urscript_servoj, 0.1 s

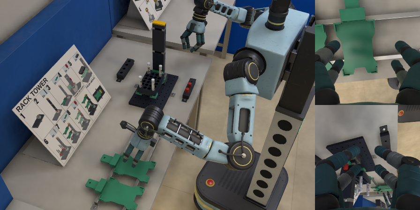R joints 44 36 -39 117 -107 100 65, 422 -87 155, 3 37 -93, -100 8 0, 22, tips 19 -19 131, 19 19 131, -19 20 131, -19 -20 131. L joints -37 42 55 119 63 -94 85, 314 526 97, 30 1 -95, 12 -99 3, 87, tips 19 52 131, 19 -51 131, -19 -52 131, -19 52 131. Torso joints 621. Base. Camera -171 1162 1117, 38 -61 -70, -85 -53 0
servoj([0.7647, 0.6288, -0.6854, 2.0493, -1.8680, 1.7539, 1.1420]) # right
rq_move(205) # right
set_thumb([0.019, -0.019, 0.131]) # right
set_index([0.019, 0.019, 0.131]) # right
set_middle([-0.019, 0.020, 0.131]) # right
set_ring([-0.019, -0.020, 0.131]) # right
servoj([-0.6542, 0.7411, 0.9563, 2.0790, 1.1014, -1.6385, 1.4899]) # left
rq_move(56) # left
set_thumb([0.019, 0.052, 0.131]) # left
set_index([0.019, -0.051, 0.131]) # left
set_middle([-0.019, -0.052, 0.131]) # left
set_ring([-0.019, 0.052, 0.131]) # left
set_torso([0.621])
set_base([0.000, 0.000, 0.0000])

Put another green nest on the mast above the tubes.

rq_move(204) # right
set_index([0.019, 0.019, 0.130]) # right
servoj([-0.6673, 0.7165, 0.9564, 2.0452, 1.0358, -1.6055, 1.5126]) # left
rq_move(57) # left
set_index([0.019, -0.052, 0.131]) # left
set_base([0.000, 0.000, 0.0001])
